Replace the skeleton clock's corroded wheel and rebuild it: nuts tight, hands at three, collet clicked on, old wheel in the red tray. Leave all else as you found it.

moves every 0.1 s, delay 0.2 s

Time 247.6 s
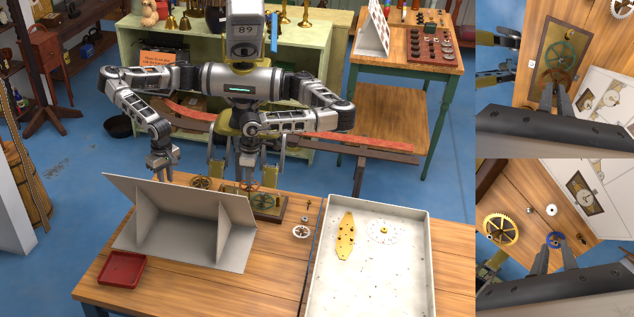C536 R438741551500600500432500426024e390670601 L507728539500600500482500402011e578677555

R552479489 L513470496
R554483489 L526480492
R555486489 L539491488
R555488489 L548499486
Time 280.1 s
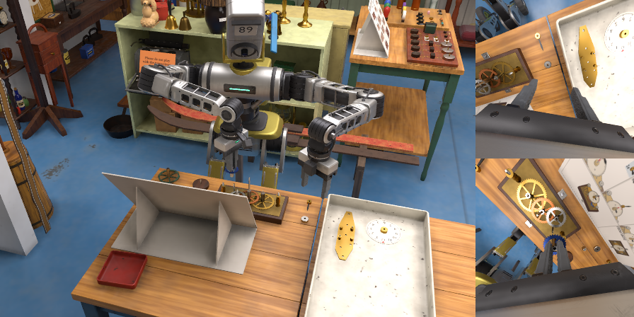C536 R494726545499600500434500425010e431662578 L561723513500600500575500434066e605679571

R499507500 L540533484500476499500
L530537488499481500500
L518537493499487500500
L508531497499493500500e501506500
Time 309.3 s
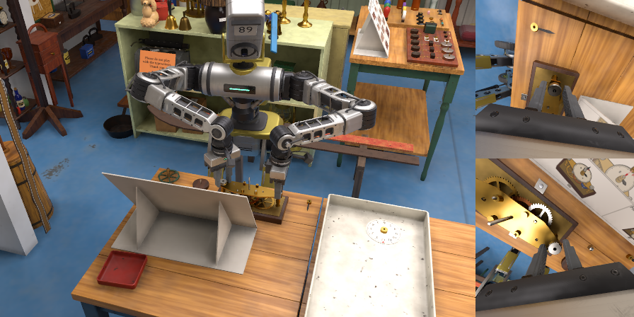C536 R485740545500600500431500427032e423669578 L531740532500600500499500400032e596682563

R500500500500440500500 L500500500500440500500
R500500500500440500500 L500500500500440501500e501497501
R500501500500440500500 L500500500500440501500
R500500500500440500500 L500500500500439500500e501496501
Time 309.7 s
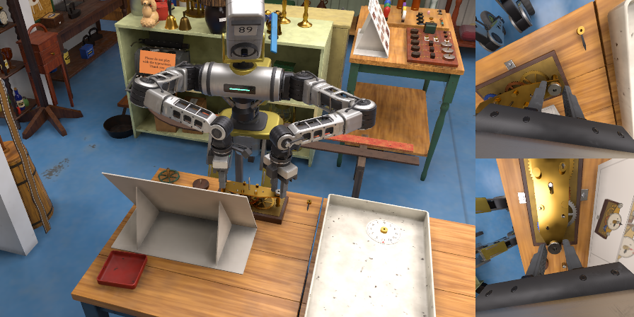C536 R485740545500600500514500401032e422672577 L531740532500600500577500437032e596682563

R500500500500440500500 L500500500501439500500
R500500500500440500500 L500500500500440500500
R500500500500440500500e499504499 L500500500500440500500e500496501
R500500500499440500500 L500500500500440500500
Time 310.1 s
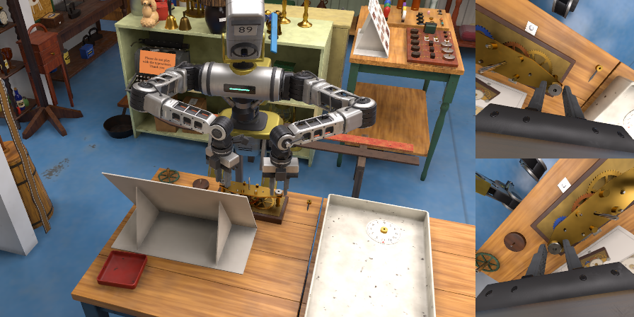C536 R485740545500600500586500448032e421676576 L531740532500600500598500521032e596681563

R500500500499440500500 L500500500500440500500
R500501500500440501500 L500500500500440500500e500495501
R500500500500443501500 L500500500500443500500
R500499500500457500500 L500499500500457500500
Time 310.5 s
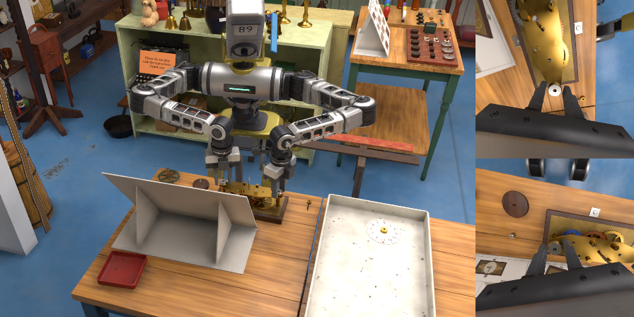C536 R485740545500600500594500534032e420678576 L531740532500600500545500589032e596679563

R500500500500474500468 L500500500500474500468
R500500500500488500500 L500500500500488500500
hold
hold
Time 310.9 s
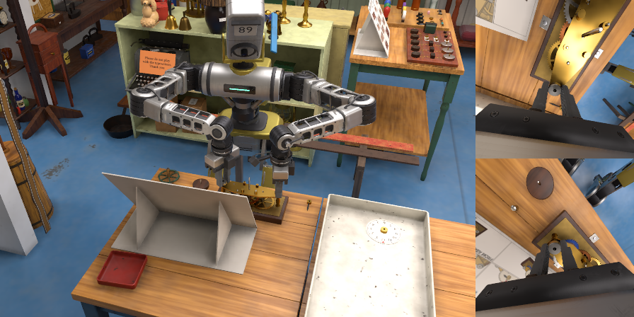C536 R485740545500600500570500572023e420680576 L531740532500600500501500600023e596679563

R500500500500504500500 L500500500500504500500
R500500500500523500500e500494501 L500501500500523500500
R500500500500545500500 L500501500500545500500
R500500500500555500500 L500501500500555500500e501502500
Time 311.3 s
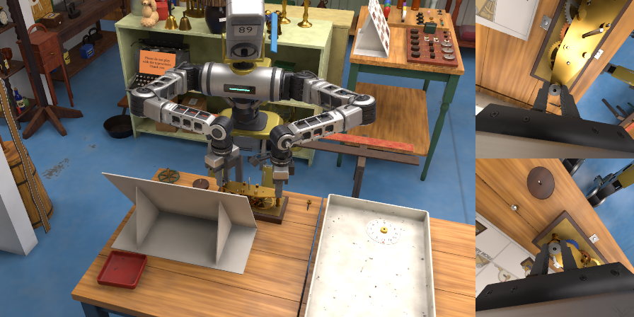C536 R485740545500600500579500562023e420679576 L531740532500600500515500599022e596679563

R500500500500556500500 L500500500500557500500
R500500500500557500500 L500501500500557500500
R500500500500557500500 L500501500500557500500e500501500
R500500500500557500500 L500501500500557500500
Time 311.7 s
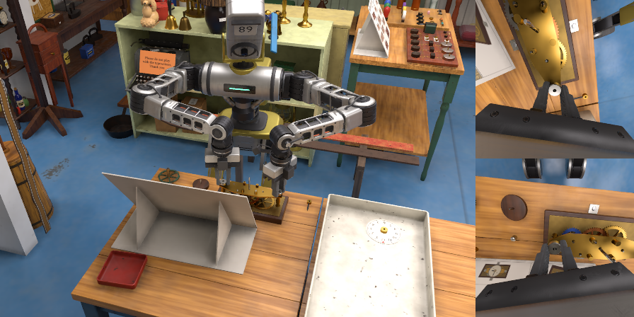C536 R485740545500600500599500483023e421676576 L531740532500600500583500555022e596680563

R500501500500557499500e500492502 L500501500500557500500
R500500500500557499500 L500501499500557500500
R500500500500557500500 L500500499500557500500
R500500500500557500500 L500501499500557500500e500501500
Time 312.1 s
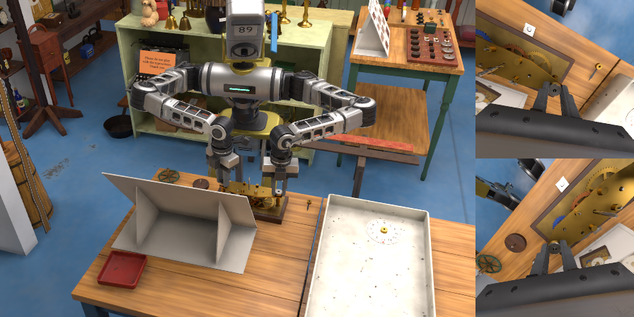C536 R485740545500600500553500415023e421674577 L531740532500600500597500474022e596681563

R500500500500557500500 L499501500500557500500
R500501500500557500500 L499501500500557500500
R500501500500557500500e503490502 L499501500500557500500
R500501500500557500500 L499501500500557500500
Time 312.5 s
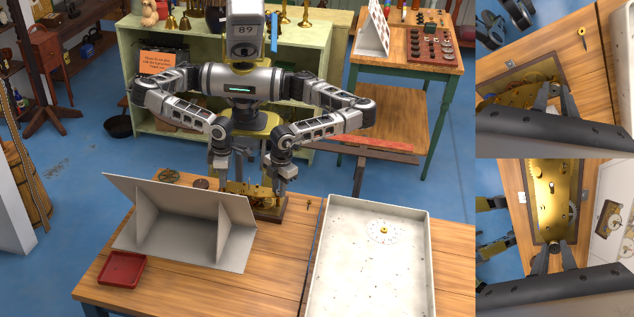C536 R485740545500600500471500404023e422671577 L531740532500600500545500411022e596682563

R500500500500557500500 L499500500500557500500e500500500
R500501500500557500500 L499500500500557500500
R500501500500556500500 L499501500500557500500
R500501500500556500500e505488502 L499501500500557500500e500501500
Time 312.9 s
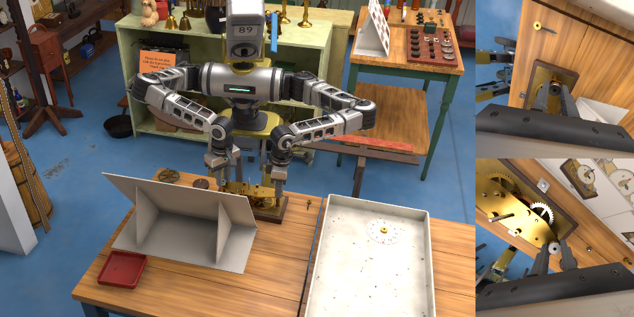C536 R485740545500600500409500458023e424667578 L531740532500600500463500407022e596683563

R500501500500557500500 L499501500500557500500
R500501500500557500500 L499501500500557500500
R500501500500557500500 L499500500500557500500e500501500
R500501500500557500500 L500500500500557500500
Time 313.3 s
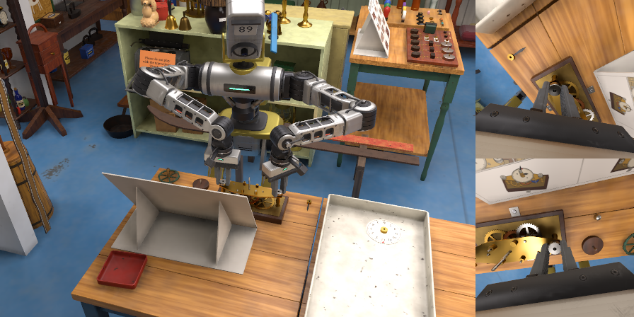C536 R485740545500600500405500530023e425663579 L531740532500600500410500456022e596684563

R500501500500557500500 L500501500500557500500
R500501500500557500500e510485504 L500501500500557500500e500501500
R500501500500553500500 L500501500500553500500
R500501500500533500500 L500501500500533500500
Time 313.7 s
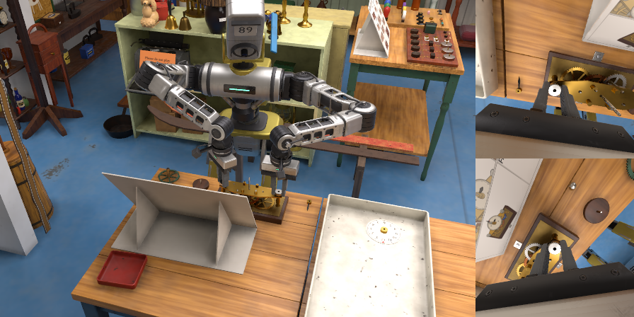C536 R485740545500600500469500595023e429657581 L531740532500600500412500548022e596685563

R500501500500512500500 L500500500500512500500
hold
hold
R500501500500500500510 L500500500500500500510
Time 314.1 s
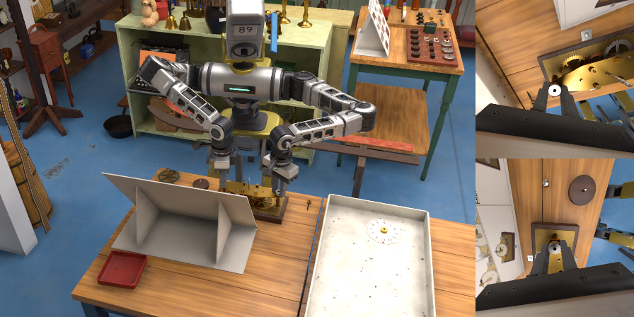C536 R485740545500600500499500600023e431655582 L531740532500600500430500572022e596685563

hold
R500500500
hold
R500499500500495500500 L500500500500496500500
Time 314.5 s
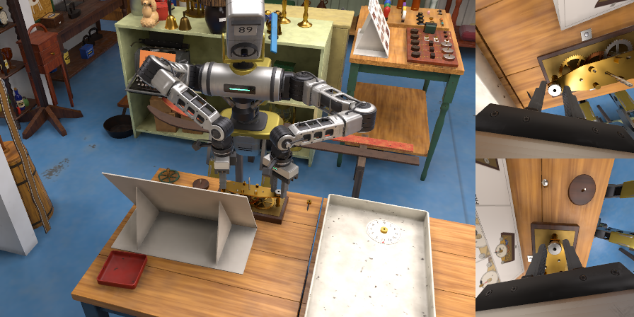C536 R485740545500600500499500600033e431655581 L531740532500600500430500572032e596685563

R500500500500475500500 L500500500500475500500
R500500500500453500500 L500501500500453500500e500499500
R500500499499442500500 L500501500500442500500
R500500500499440500500 L500500500500440500500e499496500
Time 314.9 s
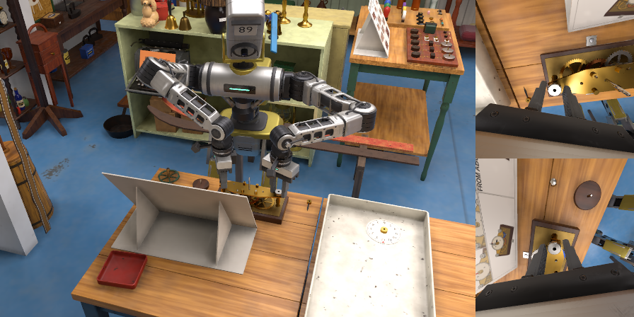C536 R485740545500600500464500593033e429657581 L531740532500600500410500543032e596685563

R500500500500440500500 L500500500500440500500
R500500500500440500500 L500499500500440500500
R500500500500440500500 L500500500500440500500e499496500
R500501500500440500500 L500500500500440500500
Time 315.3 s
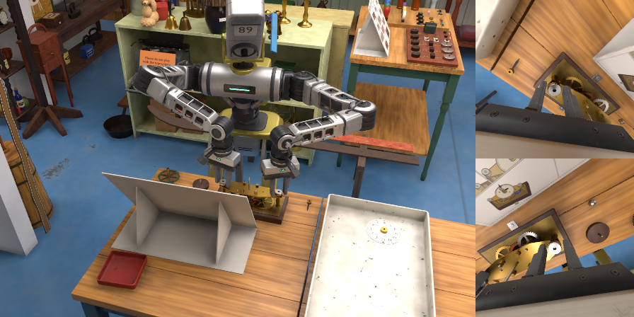C536 R485740545500600500405500530033e425663579 L531740532500600500410500457032e596684563

R500500500500440500500e497508498 L500500500500440500500
R500500500500440500500 L500500500500440500500
R500500500500440500500 L500500500500440500500
R500501500500440500500 L500500500501440500500e500498500
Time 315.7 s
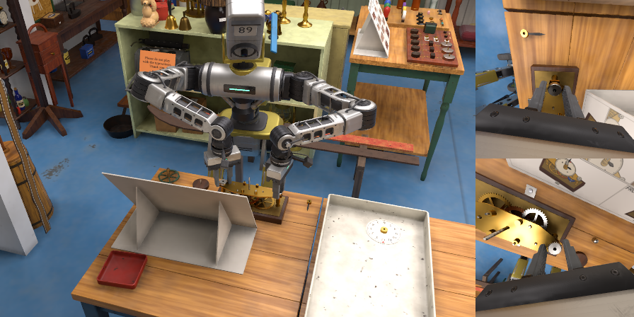C536 R485740545500600500417500445033e423667578 L531740532500600500477500403032e596683563

R500500500500440500500 L500500500500440500500
R500500500500440500500 L500500500500440500500
R500500500500440500500 L500501500500440500500e499497500
R500500500500440500500 L500500500500439500500
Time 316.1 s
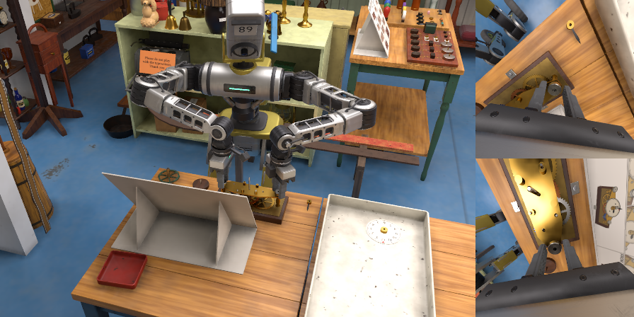C536 R485740545500600500491500400033e422672577 L531740532500600500561500421032e596682563

R500500500500440500500e499506499 L500499500500439500500
R500500500500440500500 L500500500500440501500
R500500500500440500500 L500500500500440501500e501497501
R500500500500440500500 L500500500500440500500
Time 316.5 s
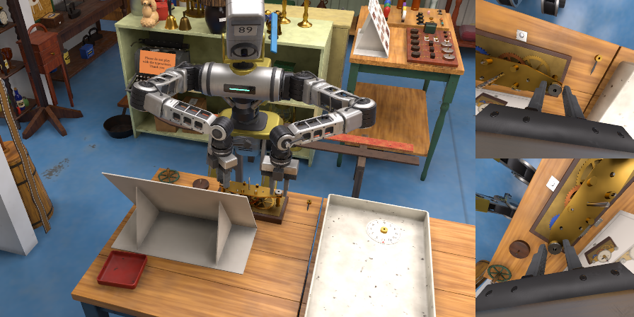C536 R485740545500600500572500431033e421675577 L531740532500600500600500499032e596681563

R500500500500440500500 L500500500500440500500
R500500500500440500500 L500500500500440500500e499496500
R500501500500440500500 L500500500500440500500
R500500500500442500500 L500500500500443500500
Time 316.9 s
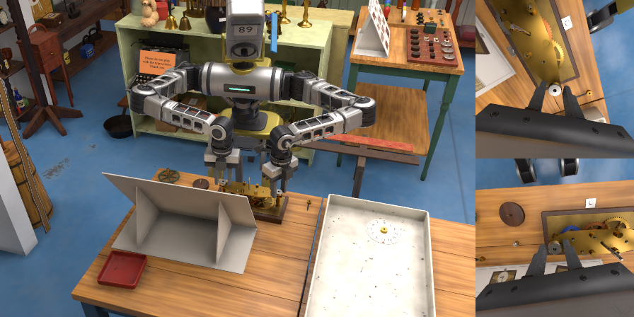C536 R485740545500600500599500512033e420678576 L531740532500600500563500577032e596680563

R500500500500457500500e500501500 L500500500500457500500e501497501
R500500500500474500468 L500500500500474500468
R500500500500488500500 L500500500500488501500
hold
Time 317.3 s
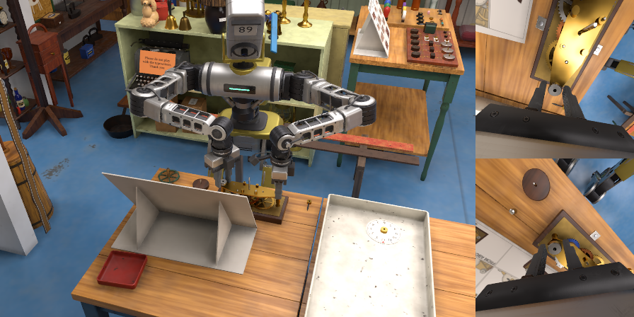C536 R485740545500600500572500570023e420679576 L531740532500600500505500600024e596679563

hold
R500500500500504500500 L500500500500504500500
R500500500500523500500 L500500500500523500500
R500500500500545500500 L500501500500545500500
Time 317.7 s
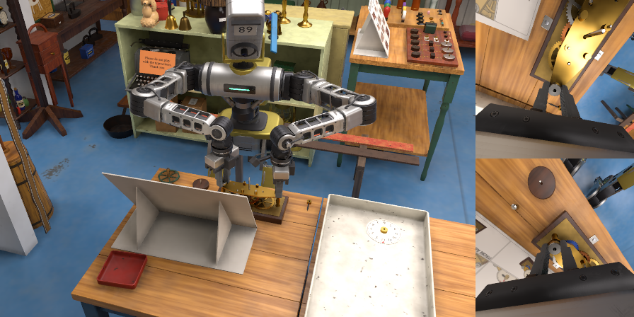C536 R485740545500600500571500570022e420679576 L531740532500600500503500600022e596679564

R500500500500555500500 L500500500500555500500e500500500
R500500500500556500500 L500500500500557500500
R500500500500557500500e502491501 L500500500500557500500
R500500500500557500500 L500500500499557500500
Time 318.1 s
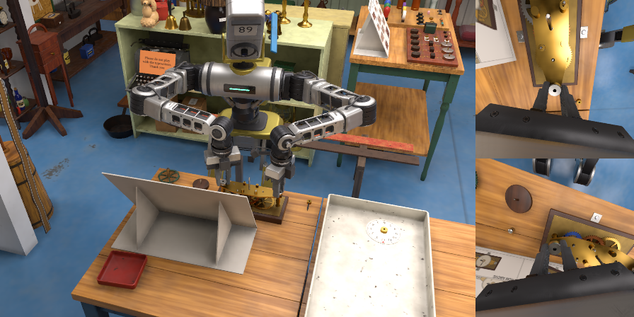C536 R485740545500600500600500505022e420678576 L531740532500600500570500572022e596680563

R500500500500557500500 L500501499499557500500
R500500500500557500500 L500501499500557500500e500500500
R500500500500557500500 L500500499500557500500
R500500500500557500500 L500500499500557500500
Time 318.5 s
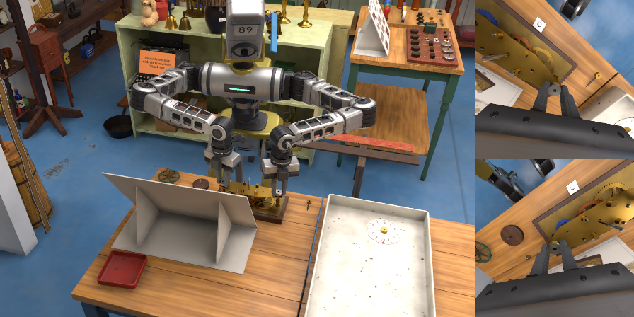C536 R485740545500600500570500428022e421675577 L531740532500600500600500495022e596681563

R500500500500557500500 L500500499500556500500
R500500500500557500500e502490501 L499500499500556500500e500501501
R500500500500557500500 L499500500500557500500
R500500500500557500500 L499501500500557500500
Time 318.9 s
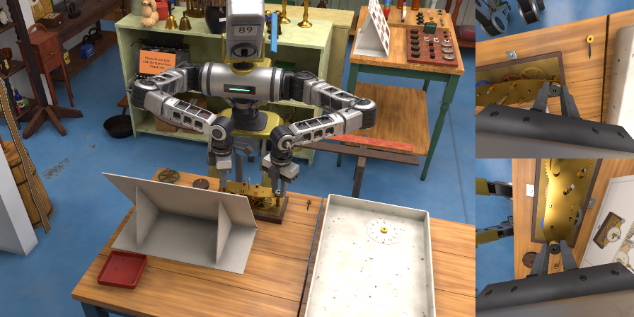C536 R485740545500600500492500400022e422672577 L531740532500600500563500423022e596682563

R500500500500557500500 L499500500500557500500e500500500
R500500500500557500500 L499500500500557500500
R500500500500556500500e504490502 L499500500500557501500
R500500500500557500500 L499500500500557501500
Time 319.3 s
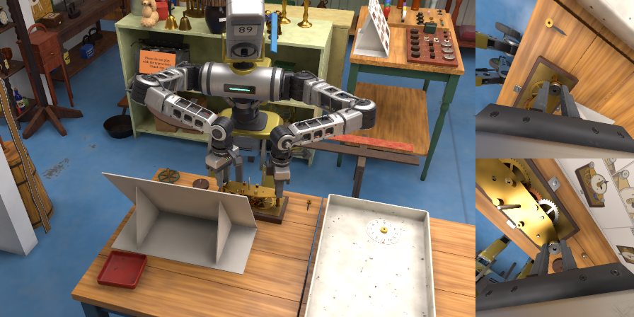C536 R485740545500600500420500440022e423669578 L531740532500600500484500401022e596683563

R500500500500557500500 L499500500500557500500
R500500500500557500500 L499501500500557500500e500500500
R500500500499557500500e506487503 L499500500500557500500
R500500500499557500500 L499500500500557500500
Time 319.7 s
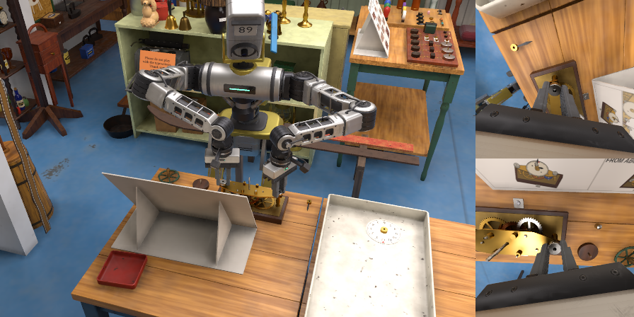C536 R485740545500600500402500520022e425664579 L531740532500600500415500447022e596684563

R500500500500557500500 L499500500500557501500
R500500500500557500500 L500500500500557501500
R500500500500556500500 L500500500500557500500
R500500500500553500500e509486505 L500500500500553500500e501500500
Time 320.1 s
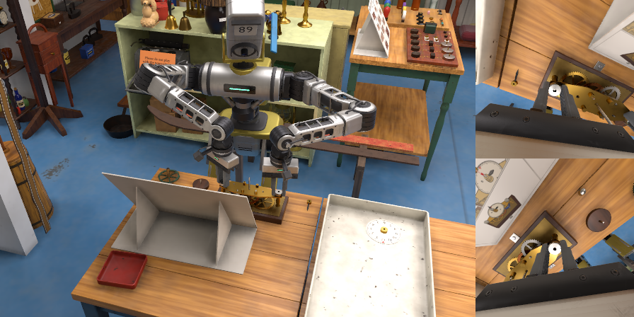C536 R485740545500600500450500587022e428659580 L531740532500600500404500528022e596685563

R500500500500534500500 L500500500500534500500
hold
L500500500500502500500
hold
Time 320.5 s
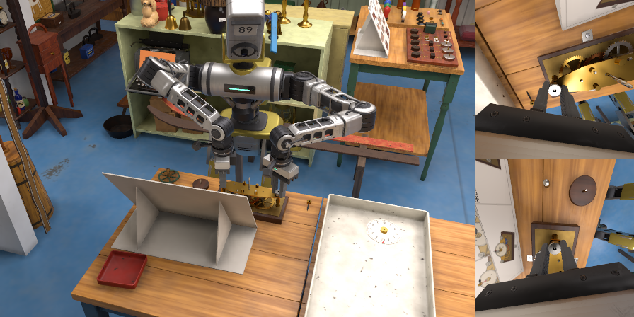C536 R485740545500600500498500600022e430655581 L531740532500600500430500572022e596685563

R500500500500500500510 L500500500500500500510
hold
hold
hold
hold
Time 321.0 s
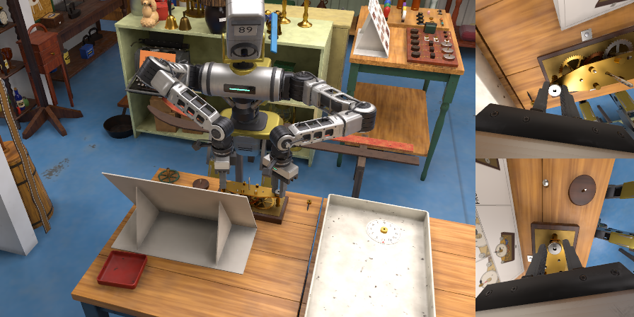C536 R485740545500600500498500600032e430655581 L531740532500600500430500572022e596685563

hold
R500500500500496500500 L500500500500496500500
R500500500500475500500 L500500500500475500500
R500500500500453500500 L500500500500453500500
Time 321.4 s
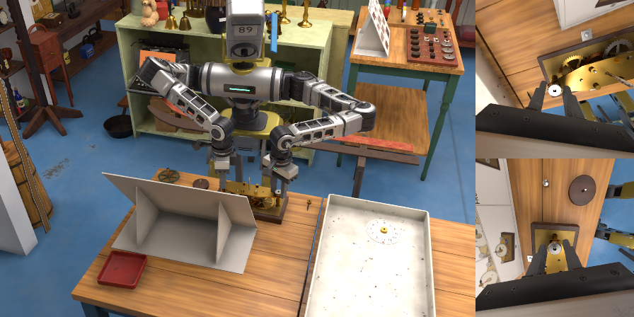C536 R485740545500600500498500600032e430656581 L531740532500600500430500571032e596685563

R500501500500442500500 L500501500500442500500e501496501
R500500500500440500500 L500501500500440500500
R500500500500440500500 L500499500500440500500
R500500500500440500500 L500500500500440500500
